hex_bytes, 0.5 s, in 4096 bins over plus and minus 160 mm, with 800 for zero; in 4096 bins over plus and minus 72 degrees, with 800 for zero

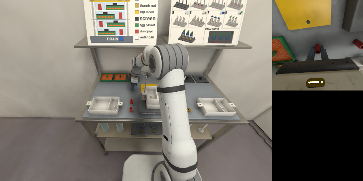R -28 535 605, -18 98 0, -5 -1 -100, 19. Base. Head 1 43. Camera 572, 0 68 73, 100 0 0

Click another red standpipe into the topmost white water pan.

7E48AC56B7ED800785FF3800800800800800
